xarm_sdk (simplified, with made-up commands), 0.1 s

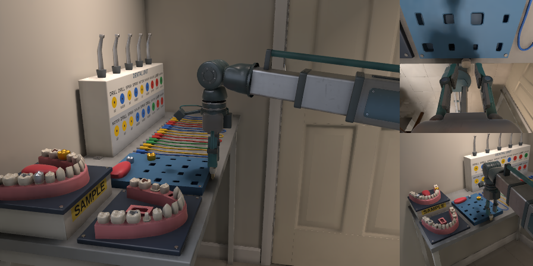R 669 -149 910, 0 0 -100, 4 -100 0, 34. Base. Camera 538 674 1241, 19 -94 -30, -98 -20 -1
arm.set_servo_cartesian([668.6, -148.9, 910.1, 179.9, -0.2, 2.1])
arm.set_gripper_position(298)
base.move(0.0, 0.0, 0.0)

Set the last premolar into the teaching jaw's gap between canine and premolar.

arm.set_servo_cartesian([668.6, -148.9, 897.1, 179.9, -0.2, 2.0])
